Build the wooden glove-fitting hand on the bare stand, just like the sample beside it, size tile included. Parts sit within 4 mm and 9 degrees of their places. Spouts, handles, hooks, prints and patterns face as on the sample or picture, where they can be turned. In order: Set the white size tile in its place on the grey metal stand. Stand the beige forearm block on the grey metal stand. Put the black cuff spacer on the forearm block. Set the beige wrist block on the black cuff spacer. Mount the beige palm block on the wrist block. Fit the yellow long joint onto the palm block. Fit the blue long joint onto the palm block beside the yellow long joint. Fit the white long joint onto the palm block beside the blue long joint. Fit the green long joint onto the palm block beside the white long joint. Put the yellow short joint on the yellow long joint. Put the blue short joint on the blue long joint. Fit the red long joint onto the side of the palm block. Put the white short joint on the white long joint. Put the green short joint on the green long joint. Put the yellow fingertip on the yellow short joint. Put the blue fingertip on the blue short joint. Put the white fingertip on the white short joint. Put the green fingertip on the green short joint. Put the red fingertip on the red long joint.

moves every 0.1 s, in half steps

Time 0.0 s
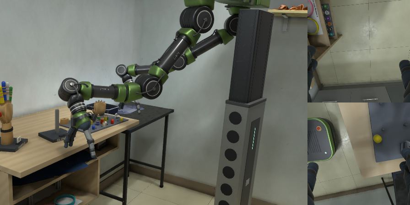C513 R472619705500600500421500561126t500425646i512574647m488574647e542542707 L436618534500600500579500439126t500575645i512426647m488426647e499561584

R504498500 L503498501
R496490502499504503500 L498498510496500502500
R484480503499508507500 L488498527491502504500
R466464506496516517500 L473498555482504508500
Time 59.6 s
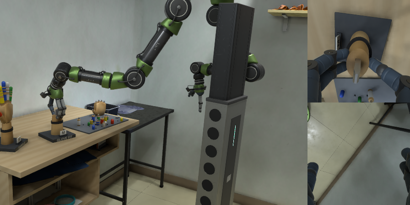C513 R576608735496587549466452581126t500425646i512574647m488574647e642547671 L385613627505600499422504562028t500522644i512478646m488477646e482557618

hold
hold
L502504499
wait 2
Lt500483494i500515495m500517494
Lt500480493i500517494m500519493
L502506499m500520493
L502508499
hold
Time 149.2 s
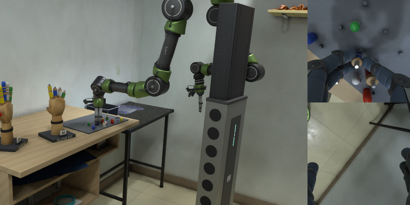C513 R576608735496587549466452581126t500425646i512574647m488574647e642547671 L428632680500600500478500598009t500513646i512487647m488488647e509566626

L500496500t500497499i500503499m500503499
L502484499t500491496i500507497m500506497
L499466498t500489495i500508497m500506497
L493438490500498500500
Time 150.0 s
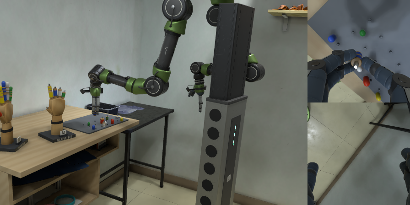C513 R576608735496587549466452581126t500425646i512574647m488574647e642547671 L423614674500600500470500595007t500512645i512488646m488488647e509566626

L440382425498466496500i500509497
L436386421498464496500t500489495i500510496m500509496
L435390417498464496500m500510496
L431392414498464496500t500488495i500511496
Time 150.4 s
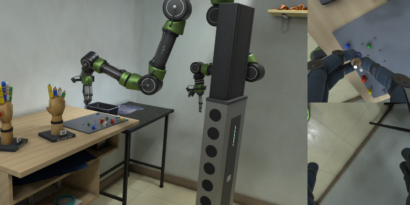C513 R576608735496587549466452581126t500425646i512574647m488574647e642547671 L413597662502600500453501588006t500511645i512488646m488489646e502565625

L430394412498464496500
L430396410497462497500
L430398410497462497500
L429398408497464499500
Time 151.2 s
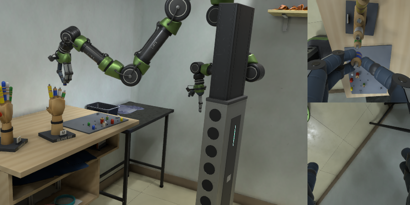C513 R576608735496587549466452581126t500425646i512574647m488574647e642547671 L390567635505600501423504564006t500511645i512488647m488489646e478554621

L436444416497478499500
L454476437497486499500
L470502460
L488512481
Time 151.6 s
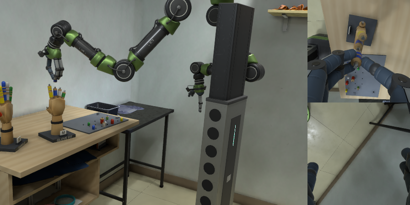C513 R576608735496587549466452581126t500425646i512574647m488574647e642547671 L382564625506600500418505557006t500511645i512488647m488489646e469549617

hold
hold
L504500500
hold
hold
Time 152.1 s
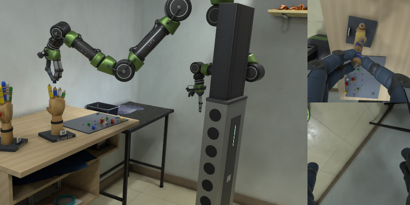C513 R576608735496587549466452581126t500425646i512574647m488574647e642547671 L382565625506600500418505557006t500511645i512488647m488489646e469549617

hold
hold
hold
L505496502
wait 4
L504506500
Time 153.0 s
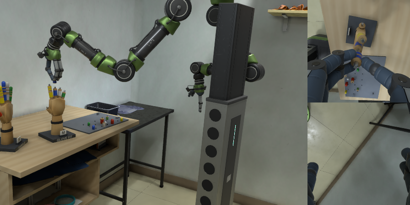C513 R576608735496587549466452581126t500425646i512574647m488574647e642547671 L382565625506600500418505557006t500511645i512488647m488489646e469549617

L503514501497500499500
L503520501
L503520503
L505516502498500501500
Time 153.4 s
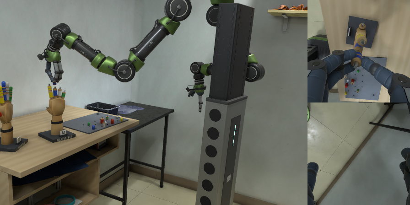C513 R576608735496587549466452581126t500425646i512574647m488574647e642547671 L382567625506600499418506557006t500511645i512488647m488489646e470549617

L504514500
L504512500
L504510500
L504508500
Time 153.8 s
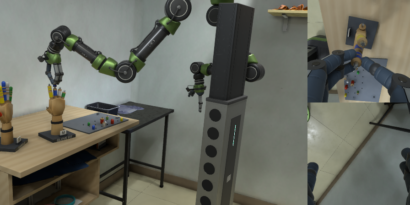C513 R576608735496587549466452581126t500425646i512574647m488574647e642547671 L382570625506600498418506557006t500511645i512488647m488489646e471550617

hold
hold
Li500512495m500511495
hold
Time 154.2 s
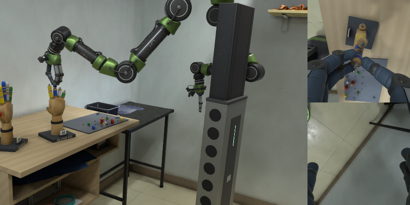C513 R576608735496587549466452581126t500425646i512574647m488574647e642547671 L382570625506600498418506557006t500511645i512488647m488489646e471550617

hold
L503504501
L503508501
L504516498
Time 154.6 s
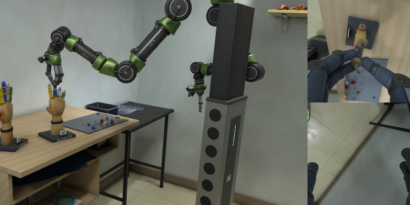C513 R576608735496587549466452581126t500425646i512574647m488574647e642547671 L382570626506600498418506557006t500511645i512488646m488489646e472551618

L504522498
L504520498
hold
hold
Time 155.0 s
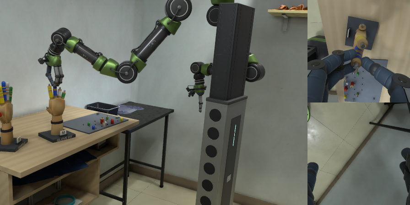C513 R576608735496587549466452581126t500425646i512574647m488574647e642547671 L383572625505600498418505557005t500511645i512488646m488490646e472551617

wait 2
L502510499t500494498i500506498m500505498
L503508501t500501500i500501500m500500501
L504504500t500502500i500499500m500499500
L504498500t500502500i500497500m500497500
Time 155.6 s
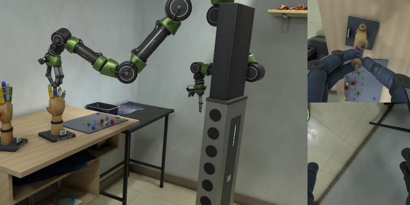C513 R576608735496587549466452581126t500425646i512574647m488574647e642547671 L383572625506600498418506557009t500514645i512487646m488488646e472551617

L502480499t500503500i500496500m500496500
L505464502t500508500i500492500m500491500
L514452513501504502500t500517500i500483500m500483500
L528454531500510504500
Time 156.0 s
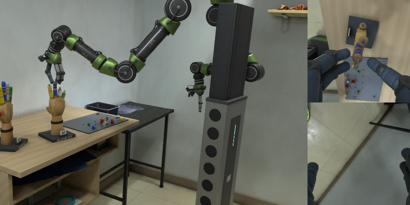C513 R576608735496587549466452581126t500425646i512574647m488574647e642547671 L383568626506600498419506558033t500525645i512475646m488476646e471550618

L546474552500522506500t500510500i500490500
L559500568499534509500
L567524576500544511500i500499500
L569538577499548513500
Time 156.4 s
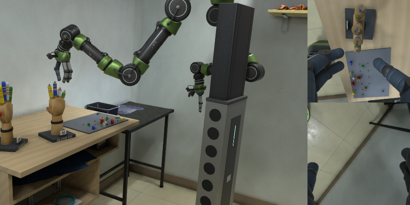C513 R576608735496587549466452581126t500425646i512574647m488574647e642547671 L391568636501600497429502571045t500532645i512469646m488470646e477554621

L566544574499550513500
L565548572499552513500
L563552571499552513500
L562554569501552513500
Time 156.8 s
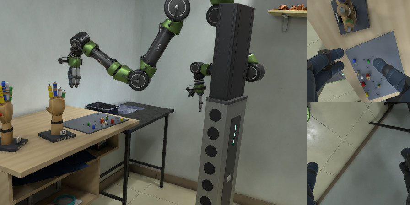C513 R576608735496587549466452581126t500425646i512574647m488574647e642547671 L399574646493600497448499585045t500532645i512469646m488470646e488560623

L562556569502552514500
L562556569502552514500
L562558569502552514500
L561558568499552513500
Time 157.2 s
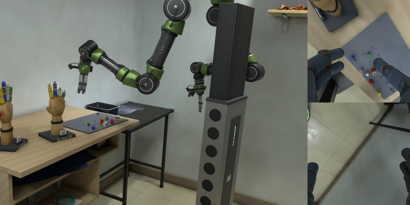C513 R576608735496587549466452581126t500425646i512574647m488574647e642547671 L408583657486599501474496596045t500532645i512469646m488470646e498564624

L560560566499552513500
L560560566499552513500
L558562566501552513500
L558562565502552514500
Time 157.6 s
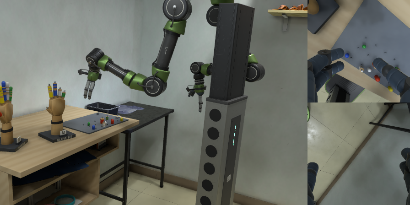C513 R576608735496587549466452581126t500425646i512574647m488574647e642547671 L418594668479598505505496600045t500532645i512469646m488470646e507566624

L558564565502552514500
L557566563500552515500
L556568561499552513500
L554572560499552513500
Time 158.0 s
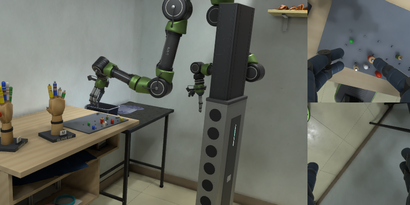C513 R576608735496587549466452581126t500425646i512574647m488574647e642547671 L426604678474596512532497595045t500532645i512469646m488470646e514567623

L551578559501548513500
L547582554500542511500
L539580542501530508500
L527570528500520504500
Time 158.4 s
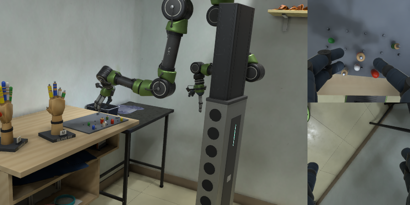C513 R576608735496587549466452581126t500425646i512574647m488574647e642547671 L433616686471594518552500586045t500532645i512469646m488470646e517568623

L514548513501510502500
L507526506
hold
hold
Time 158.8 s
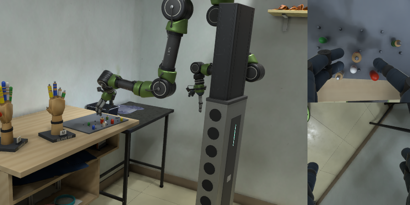C513 R576608735496587549466452581126t500425646i512574647m488574647e642547671 L434621688471594519554500584045t500532645i512469646m488470646e517568623

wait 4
L499500498
hold
hold
hold
L500510500t500497500i500504500m500503500
L500522500t500496500m500504500
L502536499i500505500
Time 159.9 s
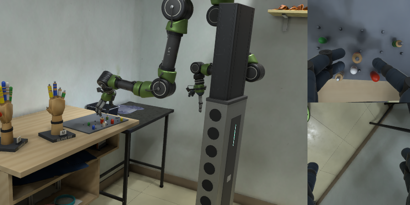C513 R576608735496587549466452581126t500425646i512574647m488574647e642547671 L434622687472594519554500584041t500530645i512472646m488472646e517568623

L502544499t500496500i500505500m500504500
L501544497t500496500i500504500m500504500
L499540498i500504500
L501530497t500496500i500504500m500504500
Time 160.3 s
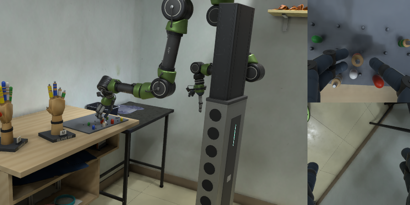C513 R576608735496587549466452581126t500425646i512574647m488574647e642547671 L434629687472594519554500584032t500525645i512477646m488476646e517568623

L502520499t500496501i500504501m500504501
Lt500496501i500504501
Lt500496500i500505500m500504500
Lt500495500i500506500m500505500
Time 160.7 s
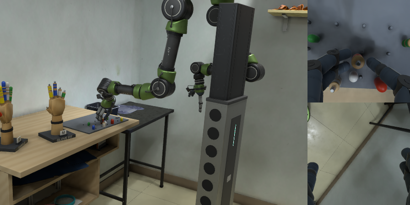C513 R576608735496587549466452581126t500425646i512574647m488574647e642547671 L434631687471594519554500584024t500521646i512481647m488479647e517568623

Lt500495500i500506500m500505500
Lt500495500i500506500m500505500
L500498500t500495500i500506500m500505500
L500486500t500500499i500501499m500505500
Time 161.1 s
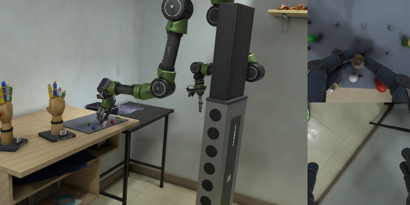C513 R576608735496587549466452581126t500425646i512574647m488574647e642547671 L434631687471594519554500584013t500516646i512486648m488485647e517568623

L499468498t500497498i500504498m500502499
L496442486500498500500t500491496i500508496m500505497
L489420470501494497500t500485494i500511496m500508496
L478406444503488492500t500485494i500512495m500510496
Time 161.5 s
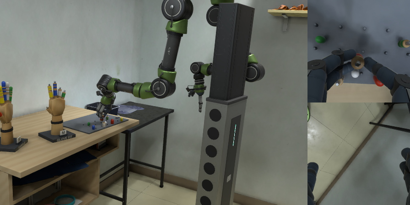C513 R576608735496587549466452581126t500425646i512574647m488574647e642547671 L433625686472594519553499585011t500515645i512487647m488487646e517568623

L470400419503480486500
L462404401505474481500t500487495
L457410388506468478500
L455418382505466476500
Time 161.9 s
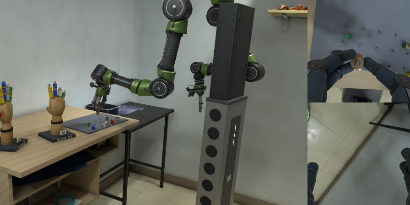C513 R576608735496587549466452581126t500425646i512574647m488574647e642547671 L428610673477596518543493590010t500514645i512487647m488487646e515568622

L453422379505466476500
L452428377504466474500
L451430373507466475500
L448432372506464474500
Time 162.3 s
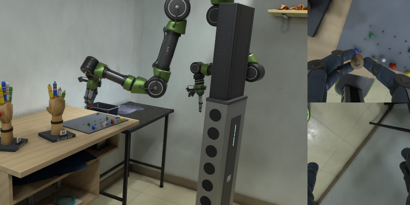C513 R576608735496587549466452581126t500425646i512574647m488574647e642547671 L421599654487597518524485596010t500514645i512487647m488487646e507566620

L446434373507464475500
L443436374504464474500
L439438376504466474500
L433438378505466476500
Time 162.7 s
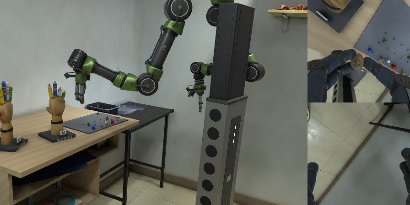C513 R576608735496587549466452581126t500425646i512574647m488574647e642547671 L412589635497598520504480598010t500514645i512487647m488487646e495563615

L426440381505466476500
L418442387505464476500
L409446393505464476500
L398452402505464476500
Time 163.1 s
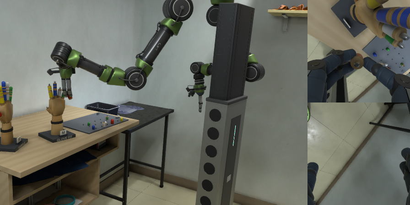C513 R576608735496587549466452581126t500425646i512574647m488574647e642547671 L401582620505597523485478596010t500514645i512487647m488487646e480555607

L387458413507466475500
L376468428507466475500
L371482446505466476500
L379504466504468479500
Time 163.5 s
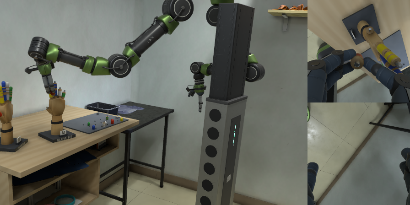C513 R576608735496587549466452581126t500425646i512574647m488574647e642547671 L381576605515595529463478590010t500514645i512487647m488487646e462539598

L399526488504472483500
L439554515502478488500
L475574534501482491500
L503578542
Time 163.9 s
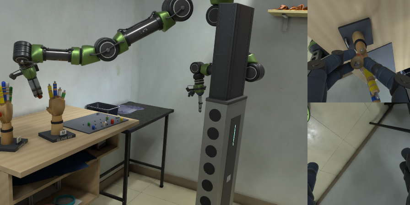C513 R576608735496587549466452581126t500425646i512574647m488574647e641547670 L368582605519592533449480584010t500514645i512487647m488487646e450524596

L516566539
L518542527
L513520516500498500500
hold
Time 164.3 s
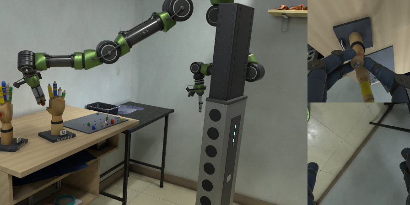C513 R576608735496587549466452581126t500425646i512574647m488574647e642547670 L370590610519592534447481582010t500514645i512487647m488487646e452527599

hold
L503498501
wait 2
L507504506502500499500
L510512509
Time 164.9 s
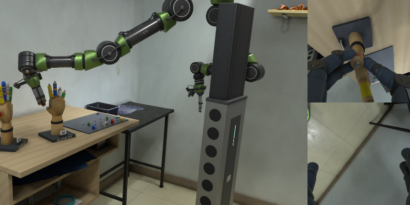C513 R576608735496587549466452581126t500425646i512574647m488574647e642547670 L370591611520592534446481582010t500514645i512487647m488487646e452528599

L512516512503502497500
L511514511
L510510509
L510510509500500500500
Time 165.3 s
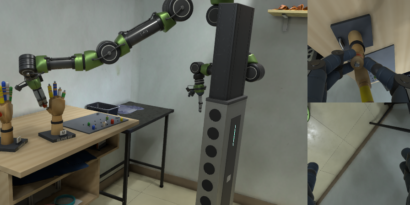C513 R576608735496587549466452581126t500425646i512574647m488574647e642547670 L372593612521591535446481582010t500514645i512487647m488487646e451527599

L509508507
L509508507
L509506505
hold
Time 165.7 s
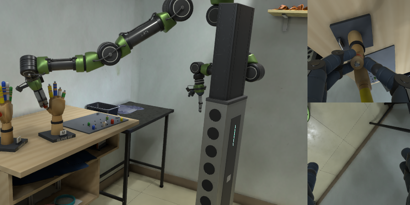C513 R576608735496587549466452581126t500425646i512574647m488574647e642547670 L372594613521591535446481582010t500514645i512487647m488487646e452529600

hold
L504496500
L500490496
L496482491
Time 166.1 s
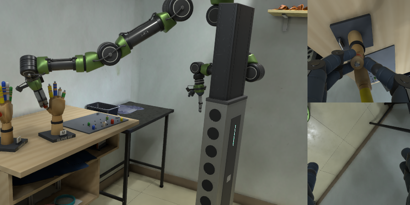C513 R576608735496587549466452581126t500425646i512574647m488574647e641547670 L372594613521591535446481582010t500514645i512487647m488487646e452529600

L493478488
L495480489
L497486493
hold
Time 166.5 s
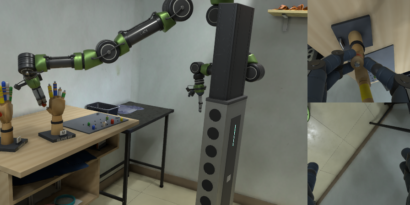C513 R576608735496587549466452581126t500425646i512574647m488574647e642547670 L371592611521591535446481582010t500514645i512487647m488487646e451526599

hold
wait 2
L504496500
hold
L508502503
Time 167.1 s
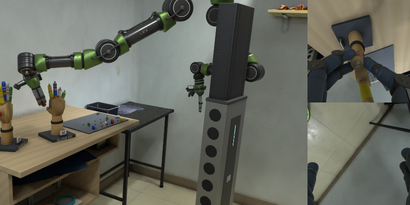C513 R576608735496587549466452581126t500425646i512574647m488574647e642547670 L371591611521591535446481582010t500514645i512487647m488487646e451526598

L509506505
L510510509
L510510509t500488496i500513495m500510496
L510510509
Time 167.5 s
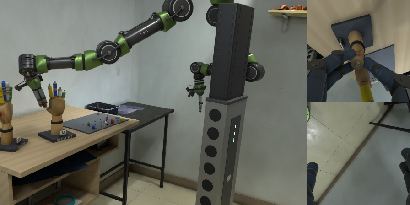C513 R576608735496587549466452581126t500425646i512574647m488574647e642547670 L371593612521591535446481582010t500514645i512487647m488487646e452528599

L510508509
L510508509
L509508507
L509506505
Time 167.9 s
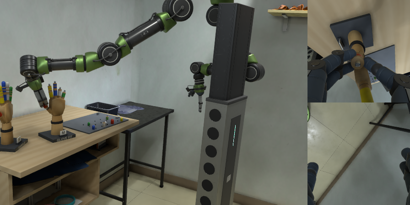C513 R576608735496587549466452581126t500425646i512574647m488574647e642547670 L372594613521591535446481582010t500514645i512488647m488487646e453529600

hold
L509504505500500500500
hold
hold
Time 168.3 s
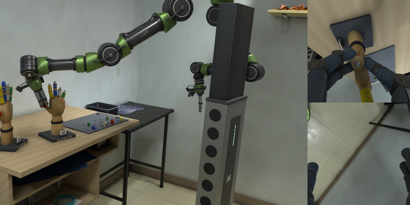C513 R576608735496587549466452581126t500425646i512574647m488574647e641547670 L372594613520592535446481582010t500514645i512488647m488487646e453530600

hold
L504498500
L500490496
L496484491
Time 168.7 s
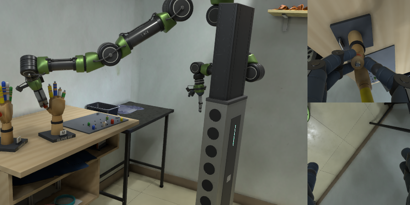C513 R576608735496587549466452581126t500425646i512574647m488574647e641547670 L372594613521591535446481582010t500514645i512488647m488487646e453529600

L493478488
L493480490
hold
L501492497
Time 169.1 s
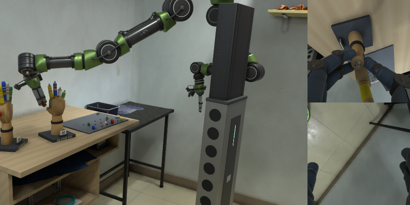C513 R576608735496587549466452581126t500425646i512574647m488574647e642547670 L371592611521591535446481582010t500514645i512488647m488487646e451527599

hold
hold
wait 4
L505496502
hold
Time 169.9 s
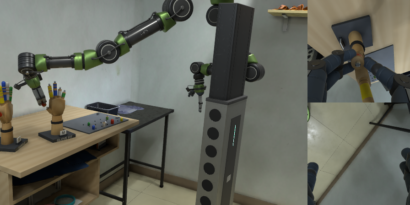C513 R576608735496587549466452581126t500425646i512574647m488574647e642547670 L371591611521591535446481582010t500514645i512488647m488487646e451527599

hold
hold
hold
L507502501503498503500
L512506502504496505500
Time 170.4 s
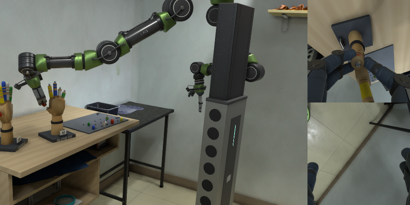C513 R576608735496587549466452581126t500425646i512574647m488574647e642547670 L371591611520591535446481582010t500514645i512488647m488487646e452528599

L515510505
L514510507
L512508508501498502500
L510508509
